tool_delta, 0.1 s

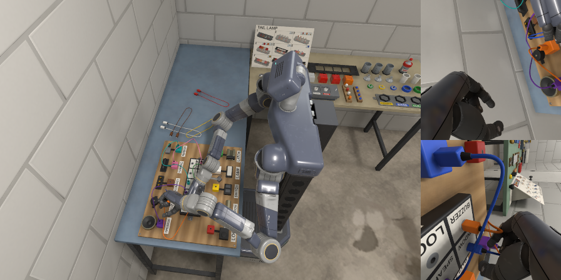R -131 1211 554, -74 67 -6, 9 0 -100, 13, tips 15 27 124, 15 67 126, 6 44 72, -10 40 65, -22 39 59. L -193 1034 440, -67 67 -31, 41 -1 -91, 13, tips 15 -27 124, 15 -66 125, 6 -44 74, -10 -40 66, -21 -39 59. Base. Camera 1289, 0 79 61, 100 0 0

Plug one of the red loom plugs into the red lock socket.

R498500497500500500501t500499501i500500500m500500502r500500501l501500500 L500500500500500500499t500500500i500500500m500500500r500500499l500500500 B500500500
